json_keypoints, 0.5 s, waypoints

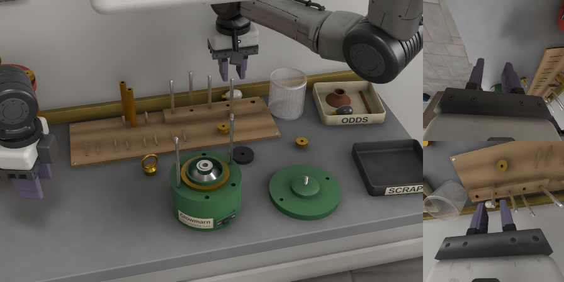R 409 -109 125, 0 0 -100, -1 100 0, 26. L 150 291 131, 0 0 -100, 96 -29 0, 36. Base. Camera -558 140 786, 74 -16 -65, -21 -98 0
{"right": {"points": [408.2, -109.1, 244.7, 408.8, -132.3, 124.8, 408.4, -86.5, 124.7]}, "left": {"points": [149.9, 291.1, 251.0, 177.2, 282.4, 131.1, 123.2, 298.7, 130.9]}, "base": [0.0, 0.0, 0.000]}

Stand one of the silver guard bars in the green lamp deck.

{"right": {"points": [408.2, -109.2, 212.6, 408.8, -132.3, 92.7, 408.4, -86.5, 92.6]}, "left": {"points": [150.0, 290.9, 251.0, 177.2, 282.2, 131.1, 123.3, 298.5, 130.9]}}
